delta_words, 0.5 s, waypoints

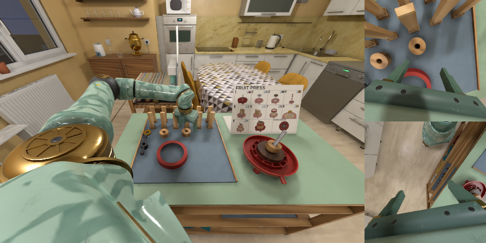R 414 186 -91, 0 100 0, -65 0 76, 110. L 29 452 487, 11 99 8, 86 -5 -51, 79. Base. Head 50 40. Camera 565, 0 64 77, 100 0 0

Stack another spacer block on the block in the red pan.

R right 0 L left 141 down 54 away 45 tipnear 5 ccw 8 tipleft 6 B500500500
